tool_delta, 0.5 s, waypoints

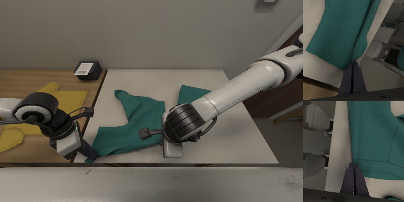R 48 466 118, -9 99 8, 0 -8 100, 3. L -234 464 71, 13 96 -24, 60 -27 -75, 3. Base. Head 0 54. Camera 1291, 0 81 58, 100 0 0

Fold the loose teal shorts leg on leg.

R500500500500500500512 L500500501500500500512 B500500500 E500500
